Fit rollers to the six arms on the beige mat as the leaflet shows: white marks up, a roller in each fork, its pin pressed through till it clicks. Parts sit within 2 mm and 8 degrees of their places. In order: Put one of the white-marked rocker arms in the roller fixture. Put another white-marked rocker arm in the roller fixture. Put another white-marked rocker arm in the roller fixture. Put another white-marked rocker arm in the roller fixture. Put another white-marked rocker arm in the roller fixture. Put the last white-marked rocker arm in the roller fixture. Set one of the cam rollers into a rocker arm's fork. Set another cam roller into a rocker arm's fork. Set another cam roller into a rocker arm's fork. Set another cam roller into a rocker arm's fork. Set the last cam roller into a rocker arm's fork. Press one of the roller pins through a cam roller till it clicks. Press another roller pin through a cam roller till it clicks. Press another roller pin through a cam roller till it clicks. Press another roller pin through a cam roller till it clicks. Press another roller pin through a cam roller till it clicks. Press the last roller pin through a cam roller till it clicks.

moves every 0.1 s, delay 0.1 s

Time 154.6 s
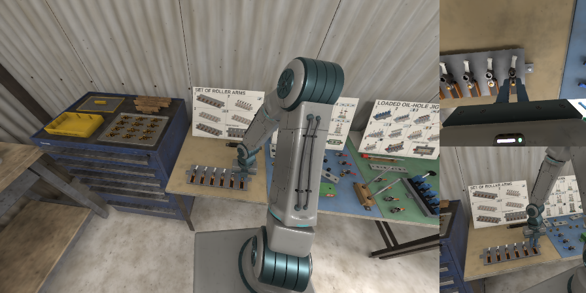C548 R527681357499600499599500487014e544540327 E496548

R500491500
R499496500500500500486
R500500501
R500502500
R500504500
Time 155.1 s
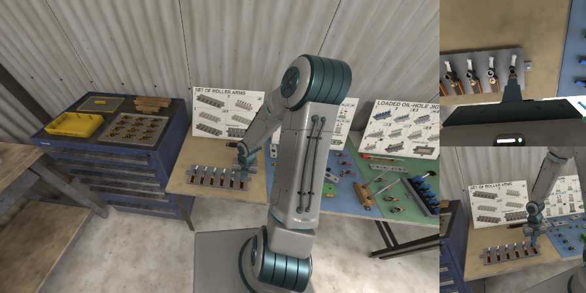C548 R528678357500600499599500487000e545539325 E496548

R500506500
R500507500
R500508500
R500510500
R500511500
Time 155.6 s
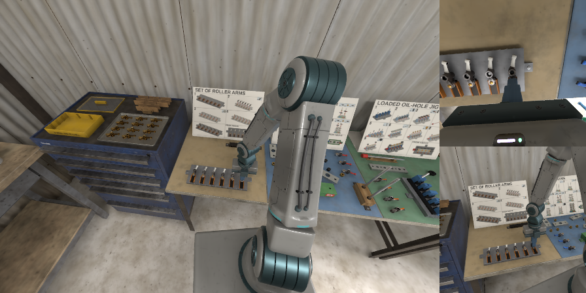C548 R527680357500600499599500488000e544540328 E496548

hold
hold
R500502500
R499495500500500500540
R498483500500500500540
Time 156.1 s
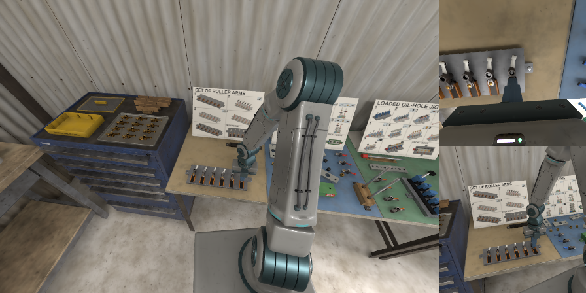C548 R528681357500600499599500487000e544540327 E496548

R496470500500500500540
R493462500500500500540
R490459501500500500540
R487461501500500500529
R487466502e500487476
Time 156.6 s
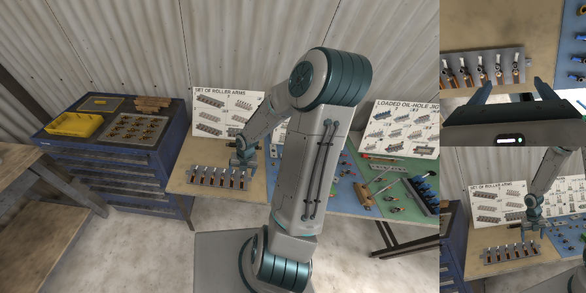C548 R524664357500600500599500487106e545530312 E496548

R489477501
R493486501
R496493500
hold
R500500500
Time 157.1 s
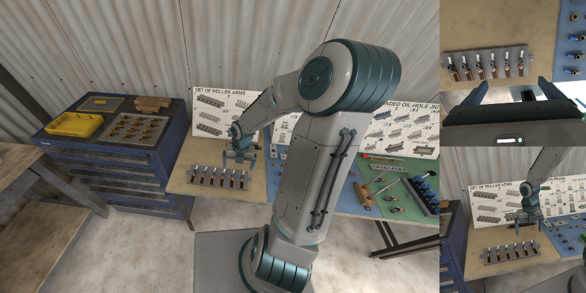C548 R520655358500600500599500487109e544528307 E496548

hold
hold
hold
hold
hold
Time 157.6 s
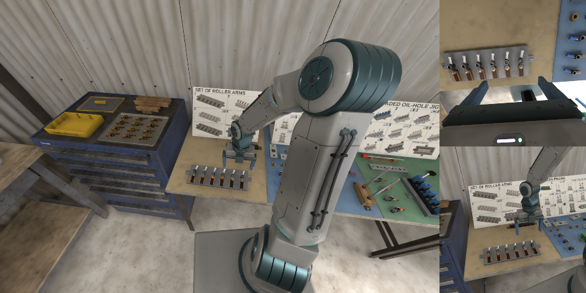C548 R520655358500600500599500487109e544528307 E496548

hold
hold
hold
hold
hold
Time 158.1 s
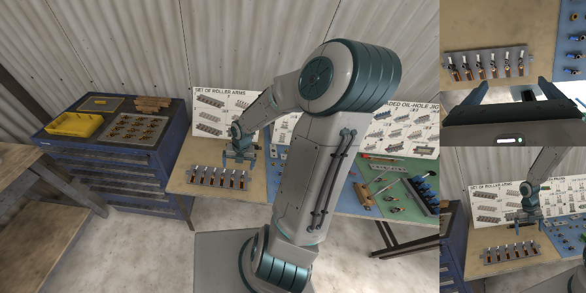C548 R520655358500600500599500487109e544528308 E496548

done
